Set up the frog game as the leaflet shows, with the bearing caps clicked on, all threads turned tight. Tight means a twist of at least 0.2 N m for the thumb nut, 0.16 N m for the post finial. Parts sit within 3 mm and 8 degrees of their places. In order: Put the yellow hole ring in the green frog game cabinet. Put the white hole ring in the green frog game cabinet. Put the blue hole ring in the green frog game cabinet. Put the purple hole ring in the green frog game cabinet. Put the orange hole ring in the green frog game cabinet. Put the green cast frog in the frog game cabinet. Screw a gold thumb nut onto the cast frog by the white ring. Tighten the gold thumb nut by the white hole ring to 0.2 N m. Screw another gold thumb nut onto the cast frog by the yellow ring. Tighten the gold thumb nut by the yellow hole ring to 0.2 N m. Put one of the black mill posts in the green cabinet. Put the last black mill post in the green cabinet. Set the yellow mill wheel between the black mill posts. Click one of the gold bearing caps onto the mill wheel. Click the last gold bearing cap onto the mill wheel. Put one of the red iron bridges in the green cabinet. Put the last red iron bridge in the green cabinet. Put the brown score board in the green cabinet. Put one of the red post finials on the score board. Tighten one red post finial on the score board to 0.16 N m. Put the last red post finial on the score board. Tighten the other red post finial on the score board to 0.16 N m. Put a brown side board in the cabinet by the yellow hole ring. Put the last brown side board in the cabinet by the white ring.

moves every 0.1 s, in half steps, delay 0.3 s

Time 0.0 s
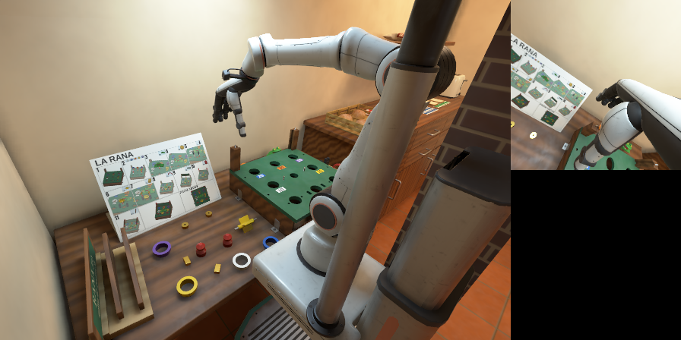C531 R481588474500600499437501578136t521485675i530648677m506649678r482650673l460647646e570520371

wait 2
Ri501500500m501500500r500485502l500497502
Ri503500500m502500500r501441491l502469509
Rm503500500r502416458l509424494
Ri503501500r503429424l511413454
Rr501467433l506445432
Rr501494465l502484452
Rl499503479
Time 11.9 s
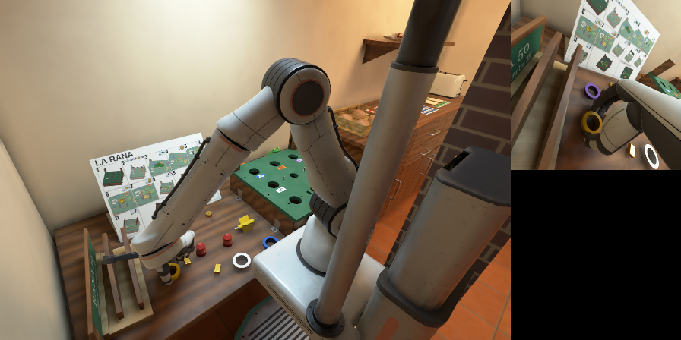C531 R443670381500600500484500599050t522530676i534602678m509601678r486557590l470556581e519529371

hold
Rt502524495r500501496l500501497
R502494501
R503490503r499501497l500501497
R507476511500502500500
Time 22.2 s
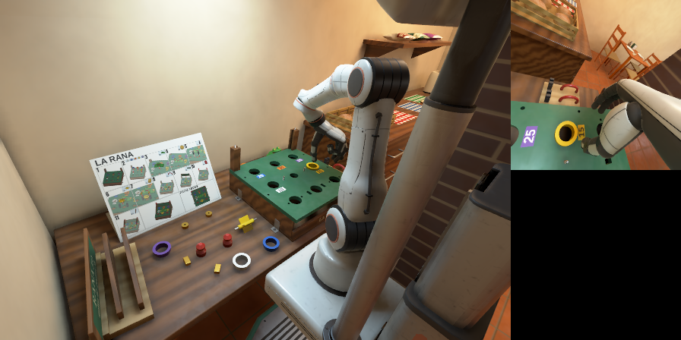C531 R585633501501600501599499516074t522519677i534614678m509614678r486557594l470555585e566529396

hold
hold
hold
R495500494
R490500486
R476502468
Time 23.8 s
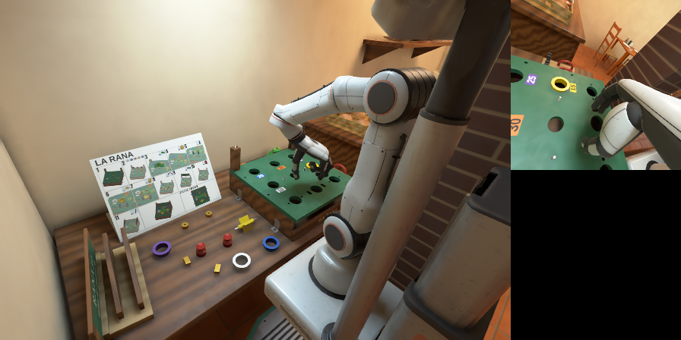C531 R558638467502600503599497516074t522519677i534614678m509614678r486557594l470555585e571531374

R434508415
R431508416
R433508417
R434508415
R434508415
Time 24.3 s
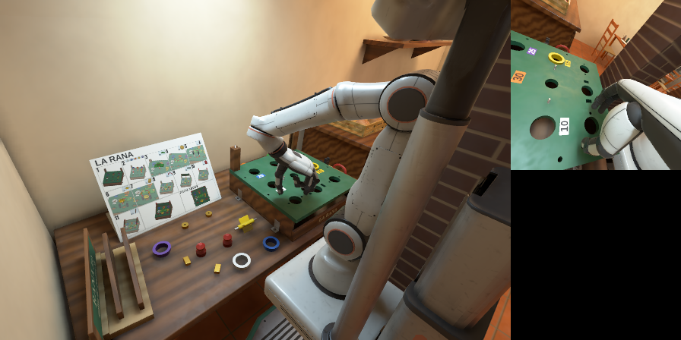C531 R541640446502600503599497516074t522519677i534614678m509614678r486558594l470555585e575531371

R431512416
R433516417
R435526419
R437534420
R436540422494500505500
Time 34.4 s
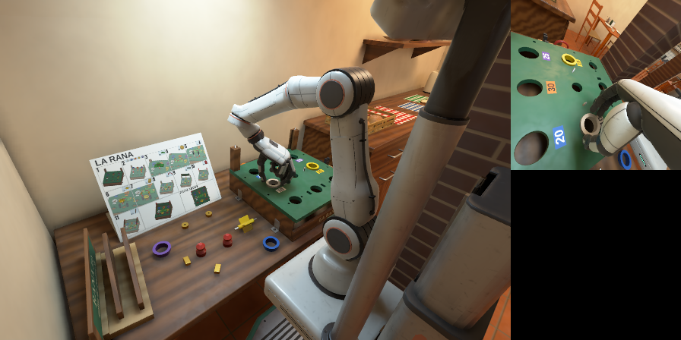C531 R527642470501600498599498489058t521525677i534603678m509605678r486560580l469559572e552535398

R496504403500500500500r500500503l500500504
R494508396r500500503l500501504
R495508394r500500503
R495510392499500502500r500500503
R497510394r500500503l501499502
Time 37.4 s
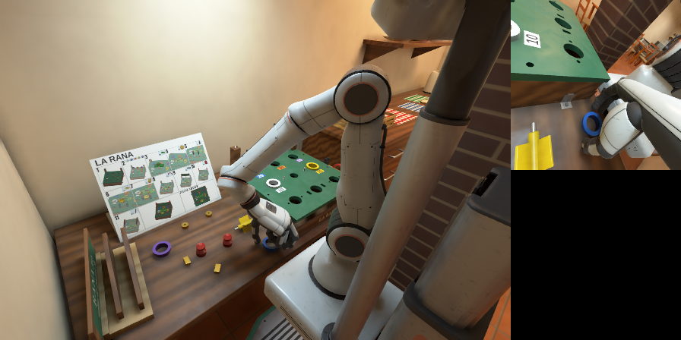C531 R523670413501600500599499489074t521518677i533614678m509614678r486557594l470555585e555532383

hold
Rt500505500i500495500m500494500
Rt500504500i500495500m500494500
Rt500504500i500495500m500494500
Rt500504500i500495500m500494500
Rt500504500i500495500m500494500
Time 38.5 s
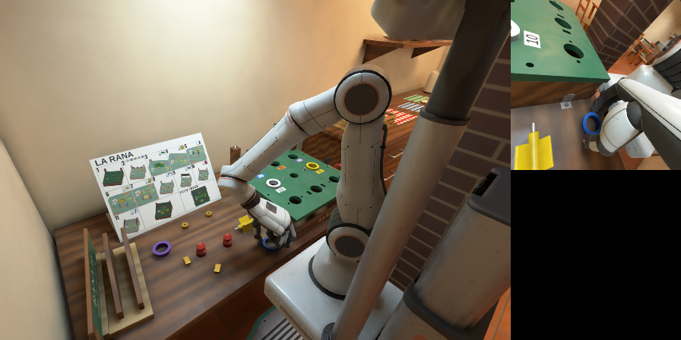C531 R523670413501600500599499489053t522526677i533601678m509601679r486557594l470555585e555532383

Rt502529494i499490497m500487496l501500496
Rt502527495r500500496l501501496
Ri499489498m499487497r500500496l501501496
Rr500501496
Ri498489497r500501496l501501497
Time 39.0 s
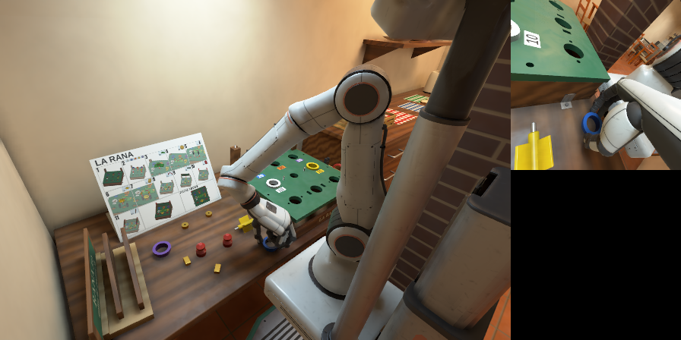C531 R523670413501600500599499489050t521528676i534599678m509600677r486557590l470555581e555532383

Rm500486496r500501496l500501497
hold
R500498500r500501496l500501497
R500494500
R501480502500498500500
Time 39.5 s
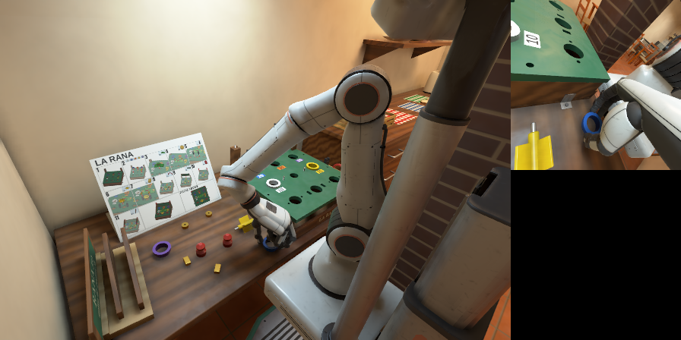C531 R523670413501600500599499489050t521529676i533599678m509600678r486558584l470557576e555532383

R501460504r499502498l500501498
R500436508
R500418515500498500500
R496410528501496498500
R492416541501492498500
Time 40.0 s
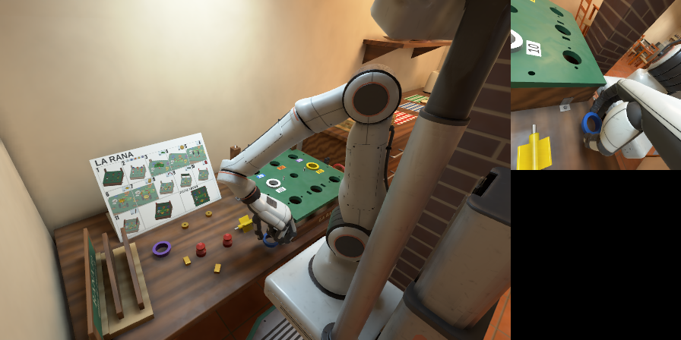C531 R523664413500600500599500490050t521529676i533599678m509600678r486559580l469559573e559531381

R488432559501490498500
R485452577501486498500
R483470591501484498500
R480480599501482498500
R482486601502482499500
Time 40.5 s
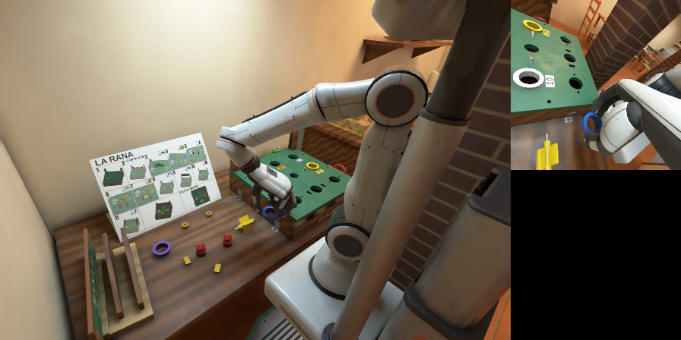C531 R521642425500600499600500497050t521529676i533599678m509600678r485560580l469559572e568531377

R482490601502482501500
R481490603502482501500
R481490603504480499500
R479490604504480501500
R480490600504482501500
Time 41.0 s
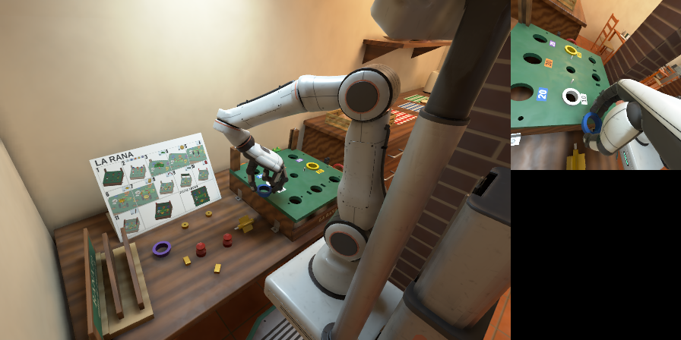C531 R516638451501600497599500513050t521529676i533599678m509600678r485560580l469559572e559531384

R482490601504482501500
R482490601502480501500
R483496595502482501500t503525495i499489498m499486495r500501499
R484506579504486501500
R490518553504490501500
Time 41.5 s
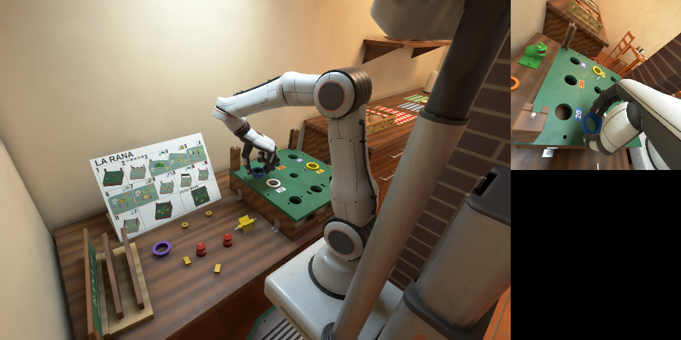C531 R510635479501600498595500530050t521529676i533599678m509600678r485560580l469559572e549535396

R495528530504494501500
R498528512504496501500
R499518502
hold
hold
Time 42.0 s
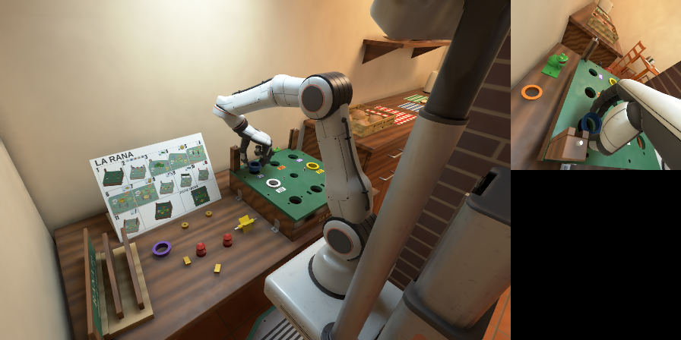C531 R507639495501600498592499540050t523528677i534599678m509600678r486561579l469559572e543540406

R502500501
hold
hold
hold
hold
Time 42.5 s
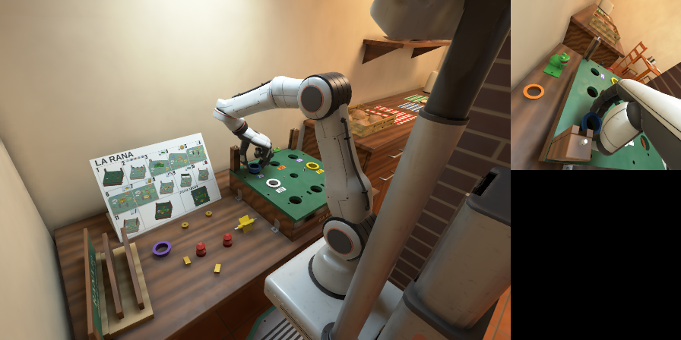C531 R507641495501600499591499541050t523528677i534599678m509600678r486561579l469559572e543540406

R501496496
hold
Rt501526495
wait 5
R502500499
R502502499501500498500
R502506499
R501510498
R501512498t500525494
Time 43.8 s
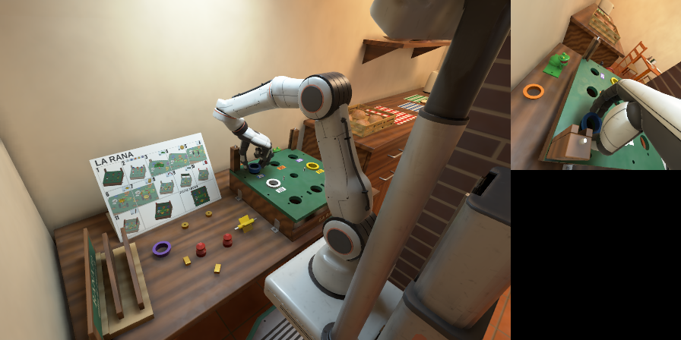C531 R507641495501600499591499541050t522528677i534599678m509600678r486561579l469559572e543540406

R502510499
R502506499
R502502501502500501500
hold
hold
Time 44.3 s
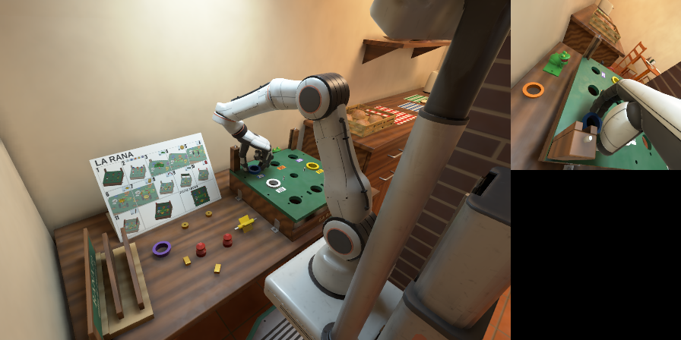C531 R507644495502600499591498540050t522528677i534599678m509600678r486561579l469559572e542540407

hold
Rt501513498i499495499m500493498
R501496498t501500500i500499500m500499500
Rt500499500i500501500m500501500
R502496499t500499500i500502500m500502500
R502494499t500499500i500502500m500502500
R502490499t500498500i500503500m500503500
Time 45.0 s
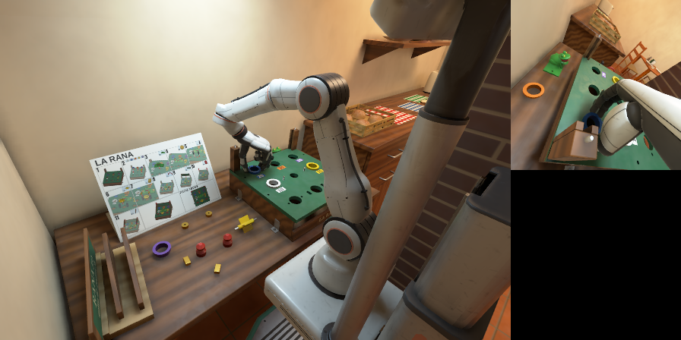C531 R507644495502600500591498540051t522527677i534599678m509600678r486561579l469559572e542540407

R501478498t500493500i500510500m500509500r500500504l501498505
R499466496t500492500i500512500m500511500r500498505l500498504
R493460488t500495500m500509500r500497510l501497508
R484462478500498500500r500499506l501499505
R467476458500496500500r500500505
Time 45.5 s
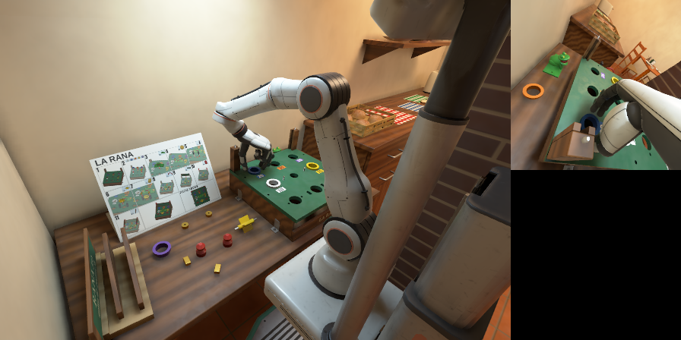C531 R507641495502600500591498540064t522522677i534607678m509608678r486560581l469558574e543540405

R452492439500496500500r500500503l501500502
R441502426500494500500r500500503l500500502
R439506421498494501500r500500503l500500502
R437508418498494501500r500500502l500500503
R437510420498494501500r500499502
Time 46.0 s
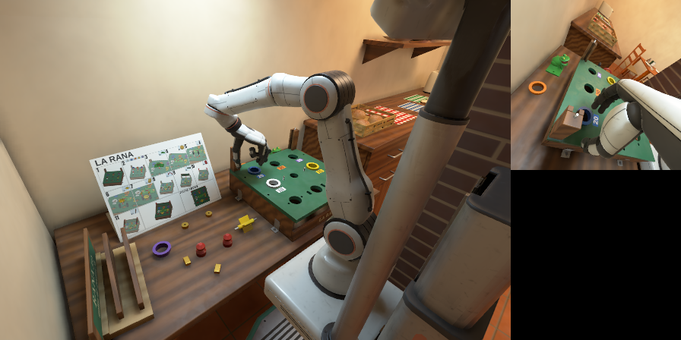C531 R499635486502600501590498543074t522518677i534614678m509614678r486558590l470556580e543538401

R437510420499492502500
R437510420499492502500
R437510420498494501500
R435510419498494501500
R435510419498494501500
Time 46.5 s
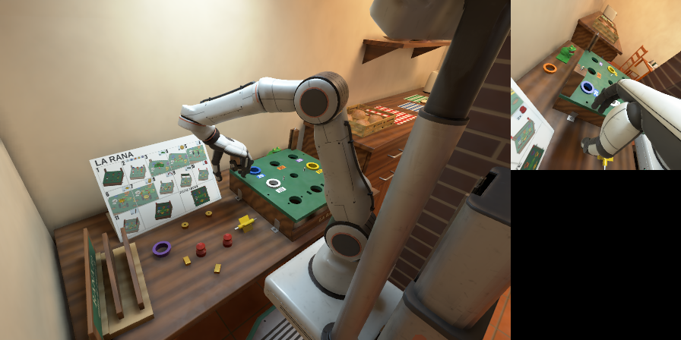C531 R481637464502600501588498548074t522518677i534614678m509614678r486557593l469556584e538538395

R437508420498494501500
R437508420497492503500
R437510420497492503500
R435510419498494501500
R436510422498494501500
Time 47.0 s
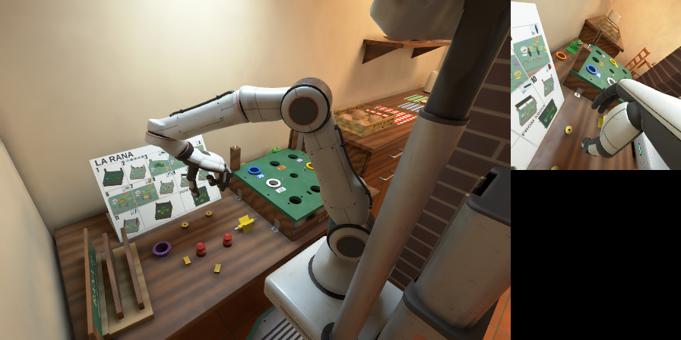C531 R463640442502600501585497553074t522518677i534614678m509614678r486557594l469556584e529541390

R436510422497494503500
R436508422499494504500
R437510424499492504500
R442516430498492501500
R458526447
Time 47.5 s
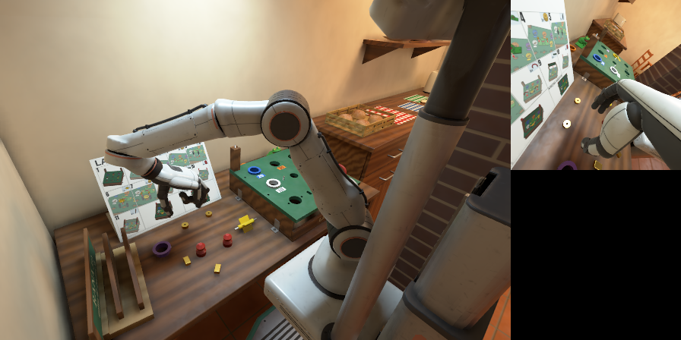C531 R445643420502600501581498558074t522518677i534614678m509614678r486557594l469556584e517548383

R471540464499498504500
R486552483499498504500
R497556497
R501552502
R502542501
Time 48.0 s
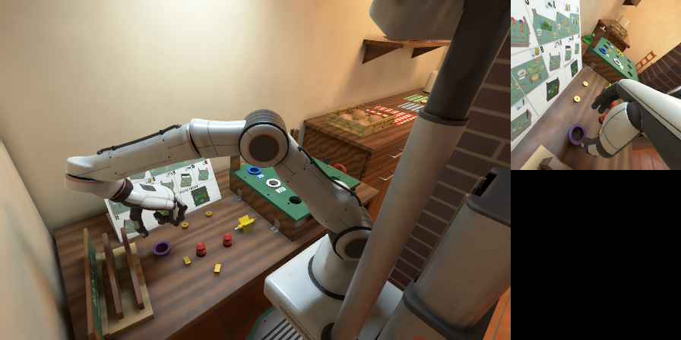C531 R431649404502600501578498562074t522518677i534614678m509614678r486557594l469556584e506557377

R502526501
R502510501
hold
R502498501
hold
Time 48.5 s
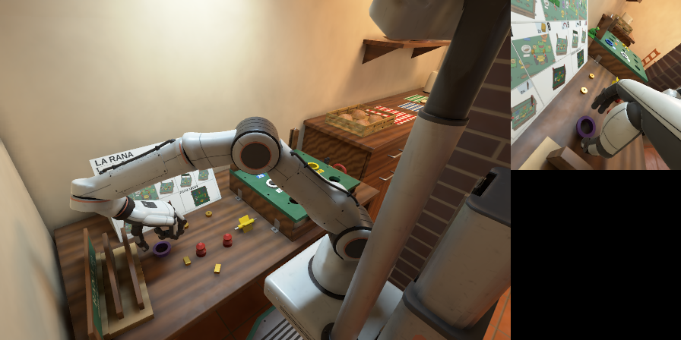C531 R430662403501600501578499563074t522518677i534614678m509614678r486557594l469556584e503560377

hold
R502502501
R502508501
R504520501
R504528499
R502526499
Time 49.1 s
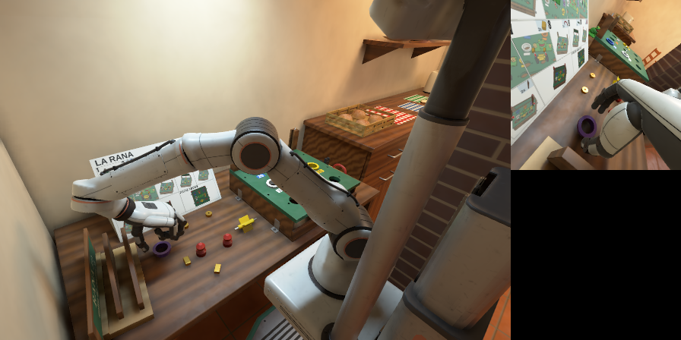C531 R430663403501600501578499563074t522518677i534614678m509614678r486557594l469556584e503560377

R502518501
R502510501
R502504501
R502500499
hold
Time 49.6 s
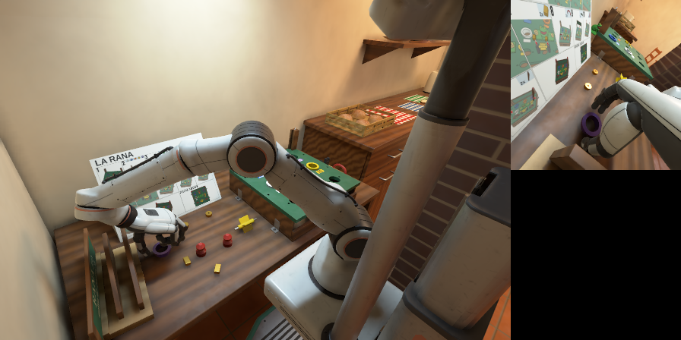C531 R430670403501600501578499563074t522518677i534614678m509614678r486557594l469556584e501562377

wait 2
Rt500505500i500495500m500495500
hold
Rt500505500i500495500m500495500
Rt500504500i500495500m500495500
Rt500504500i500495500m500495500
Rt500504500i500495500m500495500
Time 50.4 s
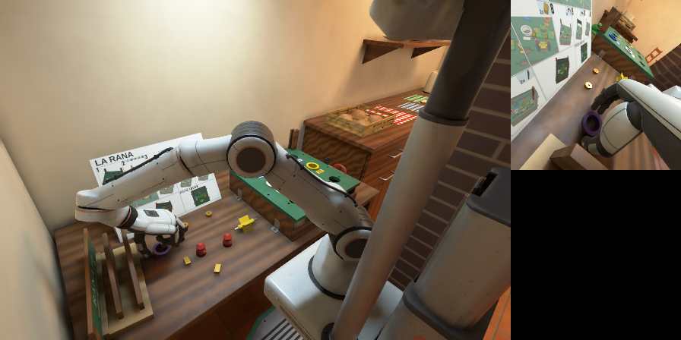C531 R430670403501600501578499563067t522522677i534610678m509610678r486557594l469556584e501563377

Rt500504500i500495500m500495500
Rt499504500i500495500m500495500
Rt499500500i500499500m500495500
Rt500504499i500498499m500498499
Rt501515497i499494498m500495498r500500497l501500498
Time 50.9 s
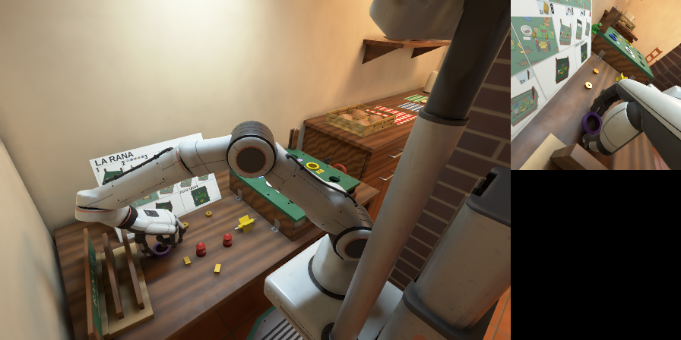C531 R430670403501600501578499563055t522527677i534603678m509603678r486557594l469556584e501563377

Rt502525495i499489498m500491497r500500496l501501496
Rt502526495i498488498m500489497r500500496
Rt502525495i498487498m500488497r500500496l501501496
Ri498486497m500488496r500500496l501501497
Rr500501496l501501497
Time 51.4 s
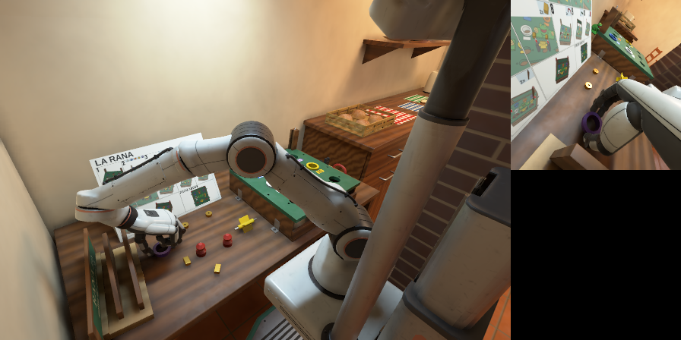C531 R430670403501600501578499563051t521529676i534601678m509601678r486557591l470556582e501563377

Rr500501496l500501497
R502496501
R502492501r499501496l500501497
R502480501
R502464501r499501497l500501497
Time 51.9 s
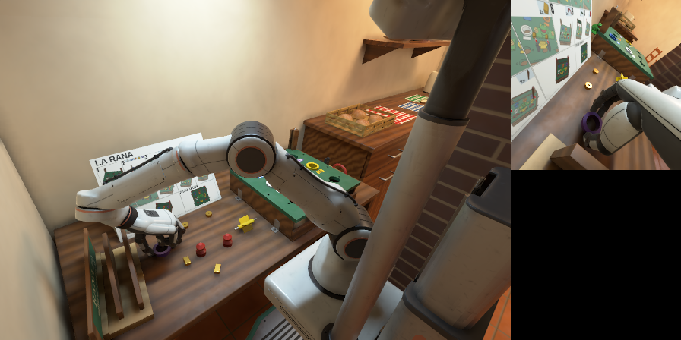C531 R430670403501600501578499563050t522530676i534601678m509601678r486558585l470558577e501563377

R505452504
R512444508r500502498
R525446522500498500500
R542454542
R557464559500496500500
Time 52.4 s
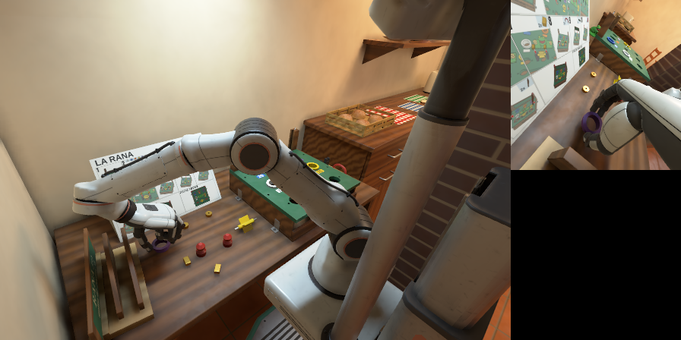C531 R430663404500600501578499563050t522530676i534601678m509600678r486559581l469559573e503560377

R568472571
R575474577501496498500
R575474577501496498500
R575474577502496499500
R577476578502496499500
